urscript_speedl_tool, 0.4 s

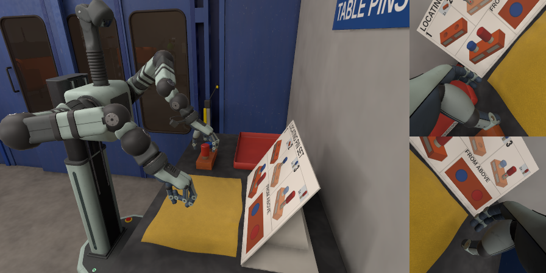R -74 408 513, 0 100 0, 98 0 -19, 24, tips 13 21 105, 19 58 105, 5 58 105, -9 34 56. L -11 408 831, 0 100 1, -98 0 21, 60, tips 12 -3 104, 20 -76 105, 5 -75 105, -8 -34 55. Base. Camera 557, -1 40 92, 100 3 0

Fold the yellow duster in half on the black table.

speedl(in_tool([0.000, -0.006, -0.003, 0.00, 0.00, 0.00]), a=5) # right
rq_move(176) # right
set_thumb([0.000, 0.000, 0.000]) # right
set_index([0.000, 0.000, 0.000]) # right
set_middle([0.000, 0.000, 0.000]) # right
set_ring([0.000, 0.000, 0.000]) # right
speedl(in_tool([-0.001, 0.005, -0.003, 0.00, 0.00, 0.00]), a=5) # left
rq_move(65) # left
set_thumb([0.000, 0.000, 0.000]) # left
set_index([0.000, 0.000, 0.000]) # left
set_middle([0.000, 0.000, 0.000]) # left
set_ring([0.000, 0.000, 0.000]) # left
set_base([0.045, -0.001, -0.005])
